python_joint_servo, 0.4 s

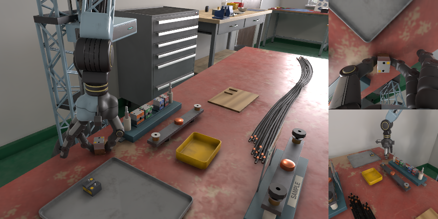R joints 46 51 -15 97 16 34 81, 431 -589 26, -5 -2 -100, -86 -51 6, 27, tips 0 -27 176, 30 97 175, 0 24 178, -30 97 175. Torso joints 491. Camera 812 -1107 477, -29 84 -47, 94 34 3
arm.servo_j([0.796, 0.898, -0.266, 1.688, 0.272, 0.602, 1.416])
arm.gripper.move(0.027)
arm.move_thumb(0.000, -0.027, 0.176)
arm.move_index(0.030, 0.097, 0.175)
arm.move_middle(0.000, 0.024, 0.178)
arm.move_ring(-0.030, 0.097, 0.175)
torso.move(0.491)

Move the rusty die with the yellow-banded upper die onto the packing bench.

arm.servo_j([0.799, 0.898, -0.262, 1.692, 0.276, 0.593, 1.412])
arm.gripper.move(0.038)
arm.move_thumb(0.000, -0.033, 0.175)
arm.move_index(0.030, 0.105, 0.171)
arm.move_middle(0.000, 0.031, 0.178)
arm.move_ring(-0.030, 0.105, 0.171)
